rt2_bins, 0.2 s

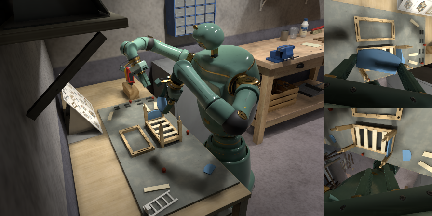R 464 -142 257, -24 41 -88, 27 -85 -46, 27. L 477 112 257, 26 -43 -86, -29 -89 36, 91. Base. Camera 852 992 763, -33 -81 -48, -91 41 -7

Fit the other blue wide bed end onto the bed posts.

0 129 169 142 161 131 145 192 113 94 129 135 87 74 66 128 128 128
